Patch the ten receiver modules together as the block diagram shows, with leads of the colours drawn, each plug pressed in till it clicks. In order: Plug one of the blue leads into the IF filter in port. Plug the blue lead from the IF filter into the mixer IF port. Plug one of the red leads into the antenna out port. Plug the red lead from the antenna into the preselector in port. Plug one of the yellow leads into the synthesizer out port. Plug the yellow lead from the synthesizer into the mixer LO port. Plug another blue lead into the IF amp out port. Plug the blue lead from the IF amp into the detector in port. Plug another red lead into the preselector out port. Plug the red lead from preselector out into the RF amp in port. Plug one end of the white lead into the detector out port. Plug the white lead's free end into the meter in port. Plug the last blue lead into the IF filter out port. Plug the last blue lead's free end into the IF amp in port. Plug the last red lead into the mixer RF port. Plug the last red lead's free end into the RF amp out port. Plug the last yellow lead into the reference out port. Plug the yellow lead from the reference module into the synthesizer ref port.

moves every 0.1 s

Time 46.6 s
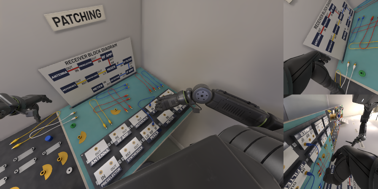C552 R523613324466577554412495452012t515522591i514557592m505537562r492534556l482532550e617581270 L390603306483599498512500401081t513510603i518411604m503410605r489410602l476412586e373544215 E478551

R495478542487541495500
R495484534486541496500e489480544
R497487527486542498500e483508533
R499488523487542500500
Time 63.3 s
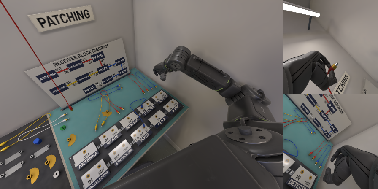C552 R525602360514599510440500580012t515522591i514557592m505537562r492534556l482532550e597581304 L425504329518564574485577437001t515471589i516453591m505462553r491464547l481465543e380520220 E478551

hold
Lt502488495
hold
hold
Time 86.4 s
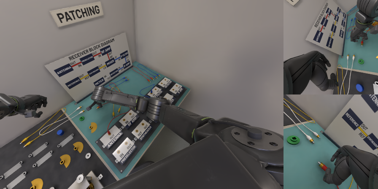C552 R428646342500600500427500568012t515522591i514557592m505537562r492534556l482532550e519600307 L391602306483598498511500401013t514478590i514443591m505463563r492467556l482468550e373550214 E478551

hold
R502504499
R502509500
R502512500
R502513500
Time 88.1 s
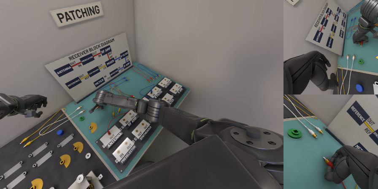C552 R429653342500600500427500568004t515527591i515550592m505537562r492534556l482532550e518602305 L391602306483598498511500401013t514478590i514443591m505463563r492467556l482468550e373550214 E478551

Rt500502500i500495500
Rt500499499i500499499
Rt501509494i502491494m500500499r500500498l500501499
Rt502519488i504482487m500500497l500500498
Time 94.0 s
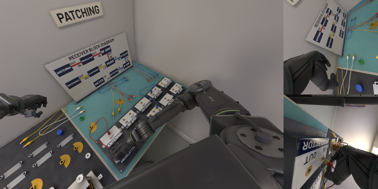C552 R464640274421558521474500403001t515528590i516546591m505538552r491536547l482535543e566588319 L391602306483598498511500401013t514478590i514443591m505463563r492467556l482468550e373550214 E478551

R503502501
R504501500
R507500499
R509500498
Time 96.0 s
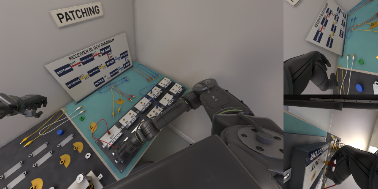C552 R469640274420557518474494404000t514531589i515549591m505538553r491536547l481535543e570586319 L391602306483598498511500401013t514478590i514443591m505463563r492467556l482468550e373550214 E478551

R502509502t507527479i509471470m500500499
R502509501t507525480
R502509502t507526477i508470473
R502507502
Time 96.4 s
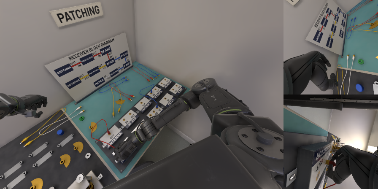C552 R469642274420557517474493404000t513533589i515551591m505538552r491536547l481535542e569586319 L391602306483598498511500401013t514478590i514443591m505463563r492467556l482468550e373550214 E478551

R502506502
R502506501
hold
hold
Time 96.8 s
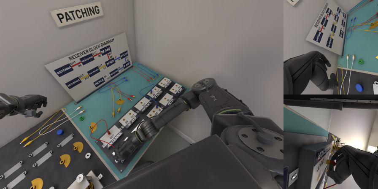C551 R469642274420557517474493404000t512534588i515552591m505538552r491536547l481535542e569586319 L391602306483598498511500401013t514478590i514443591m505463563r492467556l482468550e372550214 E478551

hold
R501501500500500500500t508524479
R500498499t508524480i508469475
R499497499t506517488i506474483m500500502r500500501l501500501
Rt503503497i502490495m500500505r500497503l501499503
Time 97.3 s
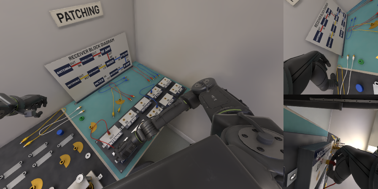C552 R469642274420558517474493404000t513533589i515551591m505538554r491536548l482535543e569586319 L391602306483598498511500401013t514478590i514443591m505463563r492467556l482468550e372550214 E478551

R500498499t502490502i500504500m500498507r500498505l501498506
Rt501489502i499507501m500499507l500499504
Rt501489502i499507501m500499504r500500503
Rt500495501m500500503l500500501
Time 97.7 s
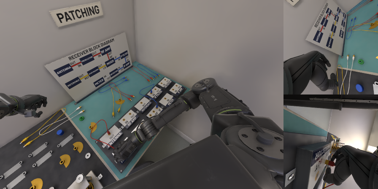C552 R469641274420557517474493404013t515521591i514557592m505536560r492534553l482533548e569586319 L391602306483598498511500401013t514478590i514443591m505463563r492467556l482468550e372550214 E478551

Rt500499500i500501500m500500504r500500502l500500501
Ri500499500m500501504l500500501
Rr500500502l500500501
R501499499
R503496499m500501503
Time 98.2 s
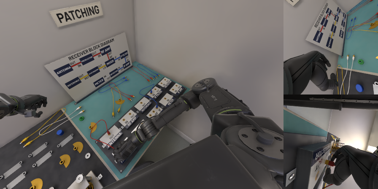C552 R469641274420557517474493404013t514521591i514557592m505536562r492534555l482533549e569586319 L391602306483598498511500401013t514478590i514443591m505463563r492467556l482468550e372550214 E478551

R506492498l501500501
R510485499500502499500m500501501
R513478501499504497500m500500499
R511468509498509494500m500500498
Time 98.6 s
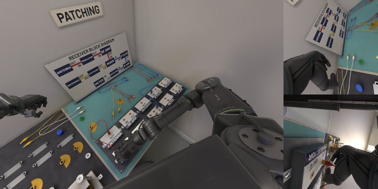C552 R471639274420558518473493404013t514522591i514557592m505537565r492534555l482533550e573584318 L391602306483598498511500401013t514478590i514443591m505463563r492467556l482468550e373550214 E478551

R506461519497515491500
R494457534495522487500
R485459546493528483500
R486465550490532482500
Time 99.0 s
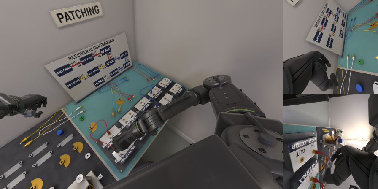C552 R471625284435570530452493412013t514522591i514557592m505537563r492534555l482533550e576579319 L391602306483598498511500401013t514478590i514443591m505463563r492467556l482468550e372550214 E478551

R491472549488535481500
R494482550486536483500
R493490554485536485500
R490497560485536490500
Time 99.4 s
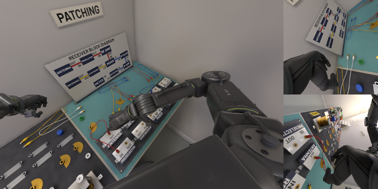C552 R469618301465585538421495439013t514522591i514557592m505537563r492534555l482533550e573577322 L391602306483598498511500401013t514478590i514443591m505463563r492467556l482468550e373550214 E478551

R487501563485537495500
R487509562486537501500
R488517558485536503500
R490529551481535500500e485517498
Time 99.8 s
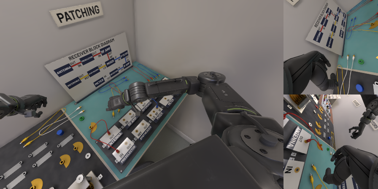C552 R465621321483593533403491477013t514522591i514557592m505537563r492534555l482533550e569579322 L391602306483598498511500401013t514478590i514443591m505463563r492467556l482468550e373550214 E478551

R491539545475533496500
R492546536474528492500
R493548528476523492500
R496544518483516494500
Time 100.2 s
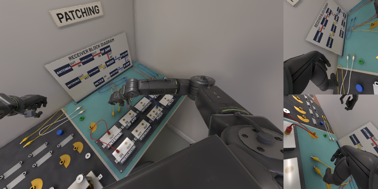C552 R463634333497600509401496512013t514522591i514557592m505537563r492534555l482533550e561584322 L391602306483598498511500401013t514478590i514443591m505463563r492467556l482468550e373550213 E478551

R498537511490511497500
R500527504
R501518502
R501510500
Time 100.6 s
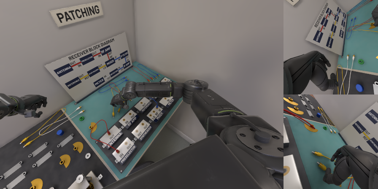C552 R462644336501600500402501522013t514522591i514557592m505537563r492534555l482533550e558588320 L391602305483598498511500401013t514478590i514443591m505463563r492467556l482468550e373550213 E478551

hold
hold
hold
hold
R502504498500500501500
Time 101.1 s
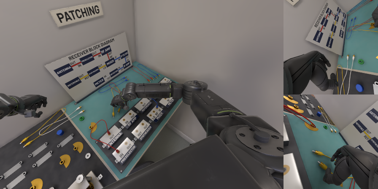C552 R462646336501600500402501522013t514522591i514557592m505537563r492534555l482533550e558589320 L391602306483598498511500401013t514478590i514443591m505463563r492467556l482468550e373550213 E478551

R502509498500499501500
R502512498
R501513498
R500511498
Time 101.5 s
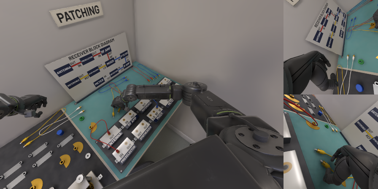C552 R462649336500600500402500521013t514522591i514557592m505537563r492534555l482533550e558590319 L391602306483598498511500401013t514478590i514443591m505463563r492467556l482468550e373550213 E478551

R501510498
R501508499
hold
R501503499
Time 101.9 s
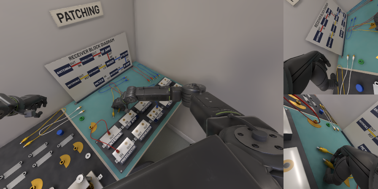C552 R462652336500600500402500521013t514522591i514557592m505537563r492534555l482533550e557592319 L391602306483598498511500401013t514478590i514443591m505463563r492467556l482468550e373550213 E478551

hold
hold
Rt500503500i500497500
Rt500505500i500495500
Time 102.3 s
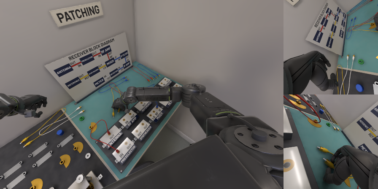C552 R462653335500600500402500521011t514523591i514555591m505537563r492534555l482533550e557592318 L391602306483598498511500401013t514478590i514443591m505463563r492467556l482468550e373550213 E478551

hold
Ri501495500
R501499500t500502500i501495500
Ri501495500
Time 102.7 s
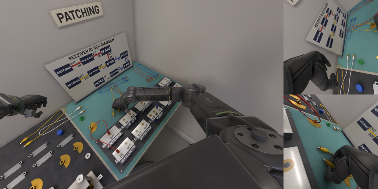C552 R462653336500600500402500521004t515527591i516549592m505537563r492534555l482533550e557592318 L391602306483598498511500401013t514478590i514443591m505463563r492467556l482468550e373550213 E478551

Ri500497500
Rt501508495i501492495m500500498r500500499l500500499
Rt503518488i504484487m500500497r500500497l500500498
Rt504524482i506479481
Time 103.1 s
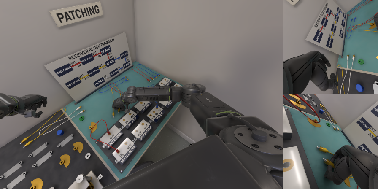C552 R462653336500600500402500521000t515529588i516547590m505537560r492534554l482533549e557592318 L391602306483598498511500401013t514478590i514443591m505463563r492467556l482468550e373550213 E478551

Rt503522485i505479483m500500497l500500498
Rt503522487i505478484r500500498l501500498
Ri505478483m500500497r500500498
Rr500500498l500500498
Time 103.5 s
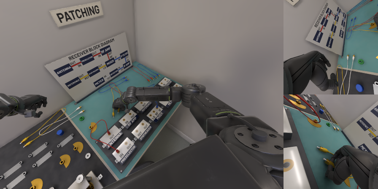C552 R462653336500600500402500521000t514531588i516548591m505537557r492534551l483533546e557592318 L391602306483598498511500401013t514478590i514443591m505463563r492467556l482468550e373550213 E478551

Rt504521486i506477481m500500497r500500498
hold
Ri506477480m500500498r500501498l500501498
R501497499t503518489i505480484m500500498
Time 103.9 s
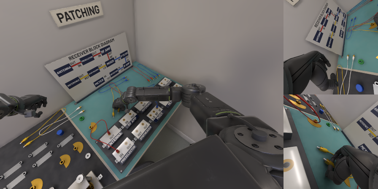C552 R462653336500600500402500521000t515531588i515547591m505537555r492534549l482534545e557592318 L391602306483598498511500401013t514478590i514443591m505463563r492467556l482468550e373550213 E478551

R501493499t503516491i505481486r500501498
R501485499500499500500t502514493i504483488m500501499l500501499
R501476500500498500500t502513494i504484489m500501499r500501499
R502464500501496501500t502513494
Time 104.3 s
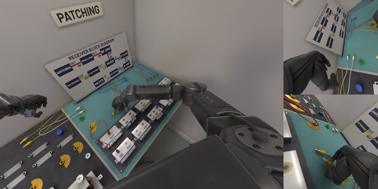C552 R462648336500600500402500520000t515530589i515547591m505538553r492535547l482535543e558590319 L391602306483598498511500401013t514478590i514443591m505463563r492467556l482468550e373550213 E478551

R502452501502493503500t502512494i503485490r500501499e508475511
R502441503509490509500t502512494i503486490
R502434505520489519500i503486491
R499431508524489524500t502512495
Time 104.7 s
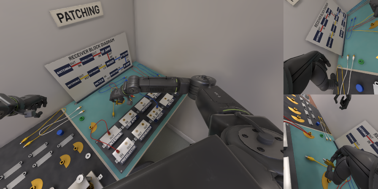C552 R462629337487598513401486509001t515529589i516547591m505538553r492536547l482535543e563583322 L391602306483598498511500401013t514478590i514443591m505463563r492467556l482468550e373550213 E478551

R495429511520489521500
R491429514511488513500t502511495i503487491
R488429514504488507500
R487430507500487505500
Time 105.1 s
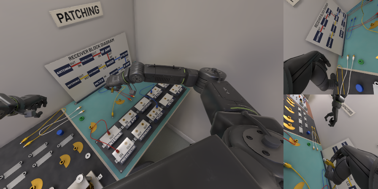C552 R458605342470593522405471493001t515529589i516547591m505538553r492536547l482535543e567575323 L391602306483598498511500401013t514478590i514443591m505463563r492467556l482468550e372550214 E478551

R489430497498486505500
R495436486497486505500
R502446477498486504500e500479504
R510466472501487501500
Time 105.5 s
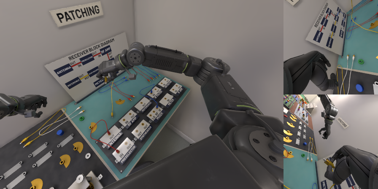C552 R456585338462591515408466479001t515529589i516547591m505538552r492536547l482535543e566566326 L391602305483598498511500401013t514478590i514443591m505463563r492467556l482468550e373550213 E478551

R519489470506489496500
R529516470510490492500
R538538471515491489500
R545554471520492491500
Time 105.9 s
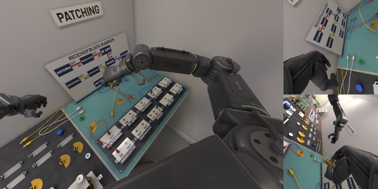C552 R466590329468592523409477465001t515529589i516547591m505538552r492536547l482535543e572564324 L391602306483598498511500401013t514478590i514443591m505463563r492467556l482468550e373550213 E478551

R549563471526493496500
R551565472530493501500
R551564473532492505500
R549561475531492506500
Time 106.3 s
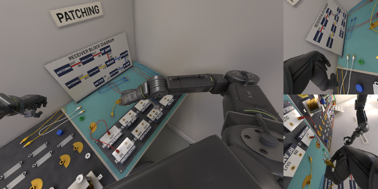C552 R480609322466582546412489454001t515529589i516547591m505538552r492536547l482535543e589571315 L391602306483598498511500401013t514478590i514443591m505463563r492467556l482468550e372550213 E478551

R546558478529492507500
R541553478525493506500
R534546477520494505500
R525536479513495503500
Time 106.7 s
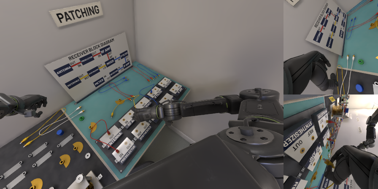C552 R494628315455561566417498445001t515529589i516547591m505538552r492536547l482535543e603578299 L391602306483598498511500401013t514478590i514443591m505463563r492467556l482468550e372550214 E478551

R515525486
R507514493
R502507497
R501503499501500500500
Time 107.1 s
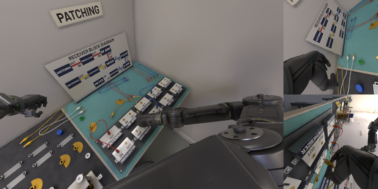C552 R497633313453558567418499443001t515529589i516547591m505538552r492536547l482535543e606581294 L391602306483598498511500401013t514478590i514443591m505463563r492467556l482468550e372550214 E478551

hold
hold
Rt501511496i503487490
hold
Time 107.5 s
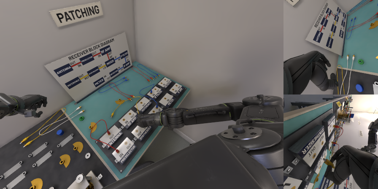C552 R497633313453557567418500443001t515529590i516547591m505538552r492536547l482535543e606581294 L391602306483598498511500401013t514478590i514443591m505463563r492467556l482468550e372550214 E478551

hold
hold
hold
R498507501
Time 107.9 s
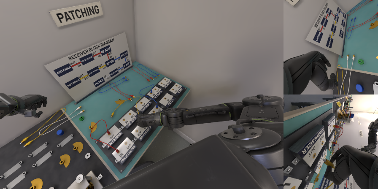C552 R497633313453557567418500443002t515528590i516546590m505538552r492536547l482535543e606581294 L391602306483598498511500401013t514478590i514443591m505463563r492467556l482468550e372550214 E478551

R496514503
R497516502
R499514500
R501510497
